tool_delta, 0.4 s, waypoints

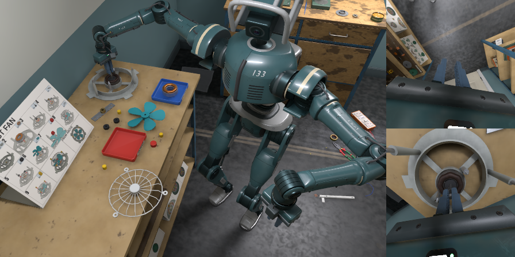R -438 976 1255, 0 100 0, -59 0 -81, 7. L 237 916 426, 0 100 0, 59 0 -81, 20. Base. Camera 1065, -1 75 66, 100 2 0

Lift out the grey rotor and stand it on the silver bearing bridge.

R500499451500500500493 L500500500 B500500500
